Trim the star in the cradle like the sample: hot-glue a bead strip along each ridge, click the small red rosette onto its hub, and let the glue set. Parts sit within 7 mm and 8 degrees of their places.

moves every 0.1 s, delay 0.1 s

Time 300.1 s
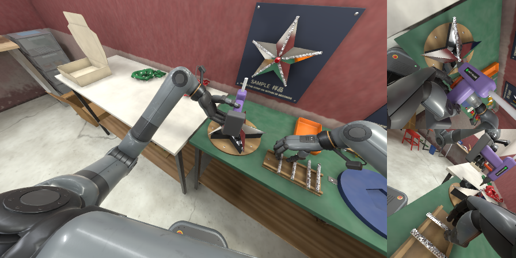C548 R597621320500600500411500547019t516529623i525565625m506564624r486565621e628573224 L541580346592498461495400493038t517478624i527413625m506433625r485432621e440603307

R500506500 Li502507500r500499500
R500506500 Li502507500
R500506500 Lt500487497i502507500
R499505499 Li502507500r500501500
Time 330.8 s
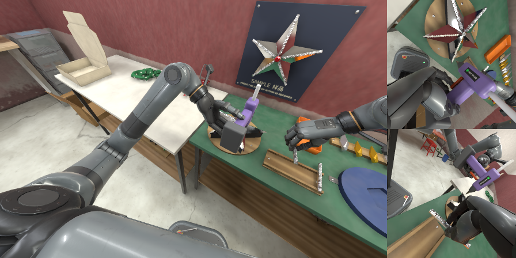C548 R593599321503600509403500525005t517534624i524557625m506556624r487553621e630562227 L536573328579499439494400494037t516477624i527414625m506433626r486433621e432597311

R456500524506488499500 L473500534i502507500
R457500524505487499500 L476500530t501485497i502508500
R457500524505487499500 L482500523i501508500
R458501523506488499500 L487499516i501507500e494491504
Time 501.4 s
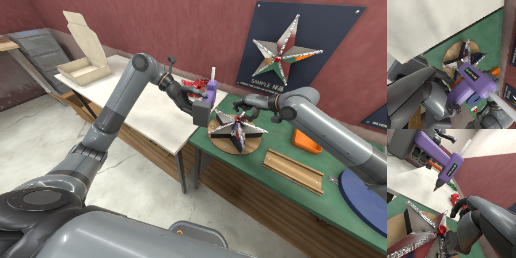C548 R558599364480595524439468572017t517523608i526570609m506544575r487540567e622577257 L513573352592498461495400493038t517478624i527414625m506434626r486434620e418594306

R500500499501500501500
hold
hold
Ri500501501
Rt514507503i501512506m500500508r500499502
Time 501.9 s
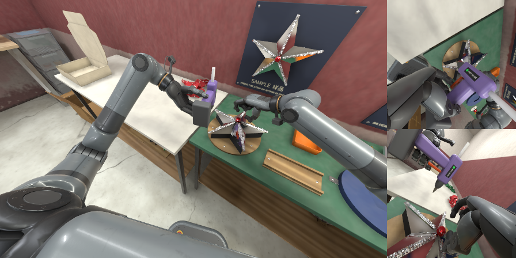C548 R558599364478594526439466572017t517523608i526570609m506544575r487540567e622578255 L513573352592498461495400493038t517478624i527414625m506434626r486434620e418594306

Rt537526501i503535508m500514534r500499517
Rt548546489i506559496m500559549r498528547
Rt537560473i505554488m500601523r494579545
Rt510558464i504535483m500592498r491598517
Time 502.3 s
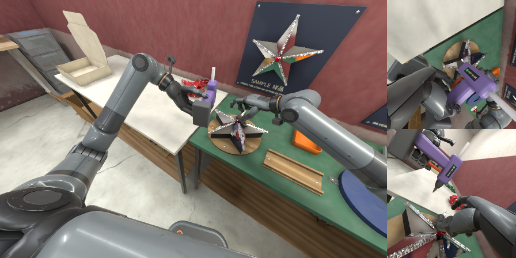C548 R558599364478594526439466572031t568562601i531625611m506594626r486563613e622578255 L513573352592498461495400493038t517478624i527414625m506434626r486434620e418594306

Rt490541473m500554480
Rt489519488m500513491
Rt493502501i499489510m500493504r499506495
Rt495485510i495457525m500455518r502478511
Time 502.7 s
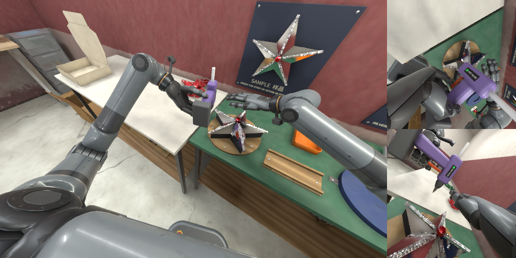C548 R558599364478594526439466572025t562601575i533638601m506646608r479637604e622578255 L513573352592498461495400493038t517478624i527414625m506434626r486434620e418594306

Rt488471513i492427525m500412499r507428509
Rt477459508i493426513m500410464r508407474
Rt467456498i495445499m500442455r505429450
Rt475469495i498474495m500481467
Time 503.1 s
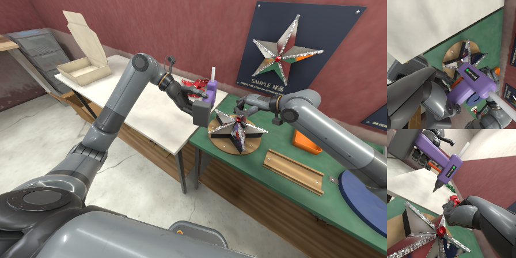C548 R558599363478594526439466572000t540563587i524557627m506547589r487544589e622578255 L513573352592498461495400493038t517478624i527414625m506434626r486434620e418594306

Rt486484495r500496479
Rt490495495i500503501m500499494r500500495
R500500500t491497493i501509503
R500502500t491497494 Lt502484497i500508500
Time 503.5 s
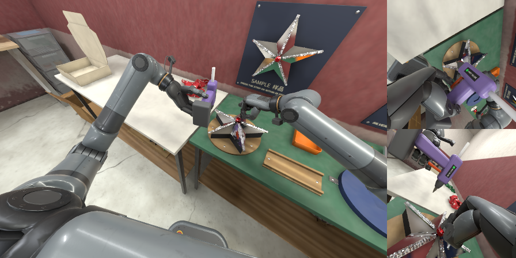C548 R558599364478594526439466572000t534547587i523539620m506544577r487540567e622578255 L513573352592498461495400493038t517478624i527414625m506434626r486434620e418594306

R499505500t491496496
R499506499t492496495i501512505
R499506499t492496496i501513505
R499506499t493496495
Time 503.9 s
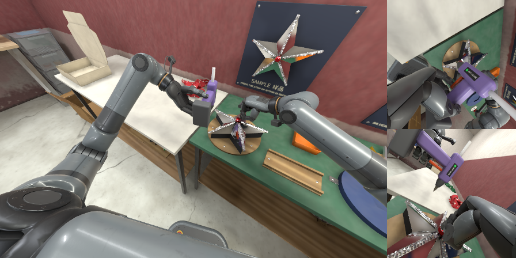C548 R558601364478594526439466572000t534545586i523537619m506544575r487540567e622578255 L513573352592498461495400493038t517478624i527414625m506434626r486434620e418594306

R500506500t493496495
R500506500t493495496i501516506
R500509500t493495496i502518507
R501511500t494495495i502520508
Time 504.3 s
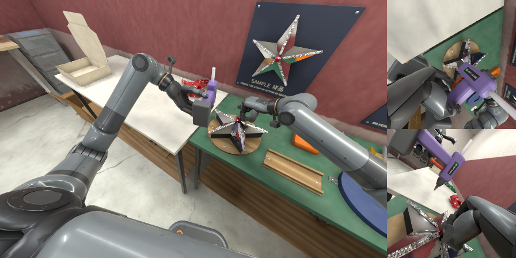C548 R558602364478594527439465571000t534544585i523536619m506544575r487540567e622579255 L513573352592498461495400493038t517478624i527414625m506434626r486434620e418594306

R501513500i502522508
R501515500
R500501501500500500500
R499501503499500500500t498499498i501517506
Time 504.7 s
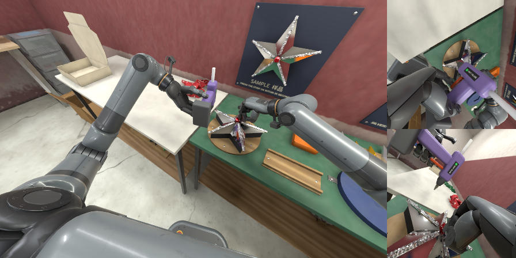C548 R558602364478594527439465571000t529541582i523542621m506544575r487540567e622579256 L513573353592498461495400493038t517478624i527414625m506434626r486434620e418595307

Rt498500498i501508503
Rt497501498i500497499
Ri499491497
Rt498501498
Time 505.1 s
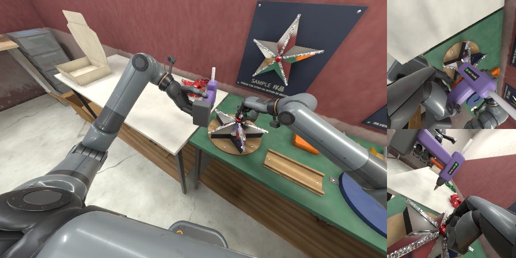C548 R558603364478594526439466572000t527541582i524555626m506544575r487540567e622579255 L513573352592498461495400493038t517478624i527414625m506434626r486434620e419594306

R501499499t498502499
R500492500i500497499
R500482499499500499500i500497499
R499473499497500497500i500499500
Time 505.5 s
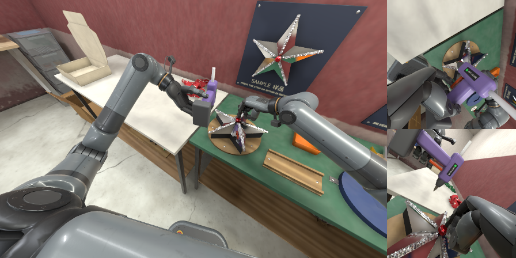C548 R558600364478594526439466572000t524543581i524548624m506544575r487540567e622579255 L513573352592498461495400493038t517478624i527414625m506434626r486434620e418594306

R498472500494500495500
R498481501491500493500t499501500
R497492502489500490500 Lt500484497i500508500
R497498501488500490500i500499500
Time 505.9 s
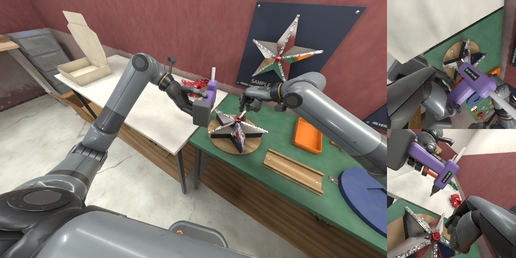C548 R557591364486598516437479575000t524543581i524548624m506544575r487540567e621572261 L513573352592498461495400493038t517478624i527414625m506434626r486434620e418594306

R498499501489499490500
R499499500492499492500
R498499499494500495500
R499499499497500497500
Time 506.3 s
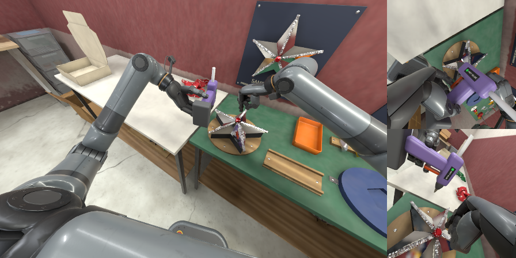C548 R557591363499600501435499576000t523544581i524548624m506544575r487540567e618566271 L513573352592498461495400493038t517478624i527414625m506434626r486434620e418594306

R500500500499500499500
R500500500
hold
hold
Rt500501506i501507502m500500503
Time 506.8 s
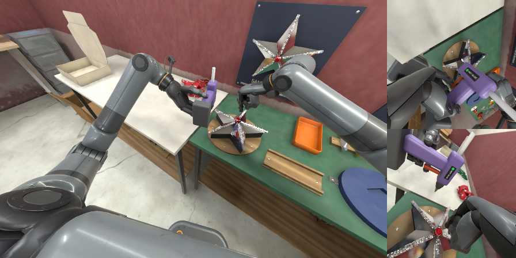C548 R557591363500600500435500576000t523544581i524548624m506544575r487540567e617566271 L513573352592498461495400493038t517478624i527414625m506434626r486434620e418594306

Rt498493526i502525505m500503519r500499511
Rt496470541i504540503m500524540r500509536
Rt495451536i504547499m500547544r498536552
Rt496449518i504536496m500559530r495563542
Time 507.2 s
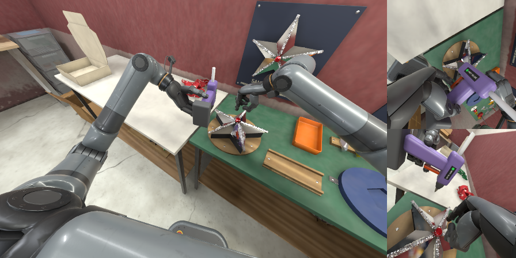C548 R557591363500600500435500576017t521531613i526575629m506553605r487541590e617566271 L513573352592498461495400493038t517478624i527414625m506434626r486434620e418594306

Rt498468503i502525495m500542512r496553521
Rt499485497m500523501r497532503
Rr499515498
hold
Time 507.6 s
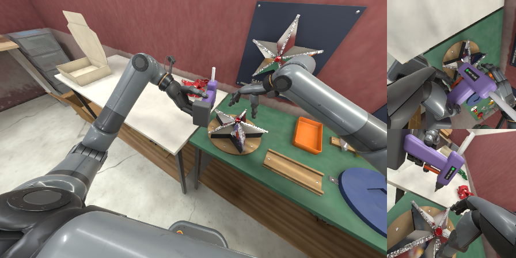C548 R557591363500600500435500576096t517489622i529604624m506605625r483600623e617566271 L513573352592498461495400493038t517478624i527414625m506434626r486434620e418594306

hold
hold
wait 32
R500499500t500503501i500499500r500499500 L500497500
R500494501499504500500t500512502i499494501m500494500r501494500 L501488500502499501500
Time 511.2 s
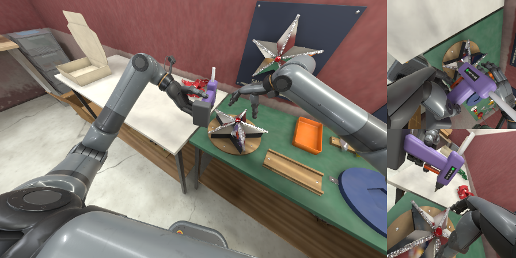C548 R557591363500600500435500576096t517487622i529605624m506607625r482607621e617566271 L513573352592498461495400493038t517478624i527414625m506434626r486434620e418594306

R501488502498508501500i499489501m500488500r501488500 L502480500504499502500
R501481503497513502500i499491500m500488500r501489500 L505484501509497504500
R501476504497516502500t500505500m500490500r501490500 L507493503514495506500
R501473505496517502500t500504500i500501499m500495500r500496500 L509499503516495507500
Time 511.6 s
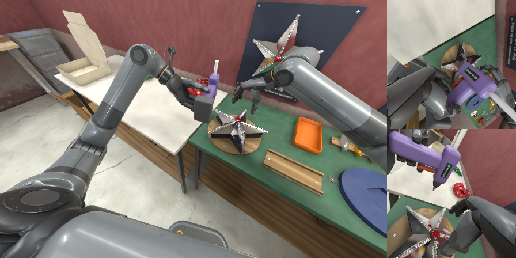C548 R557584365497600496450502586077t517499624i528591626m506595625r483594621e616563273 L515568353593508466502402481038t517478624i527414625m506434626r486434620e418590309

R501473505496517502500t500501500i500503499m500499500r500497500 L509500503516495507500
R501474505496518502500t500505501i500499500m500499500 L509501503516494507500
R502474505496518502500t499501500i500500499 L510500503516494507500
R502474505496517503500t500502500i500499500 L510500502516494507500
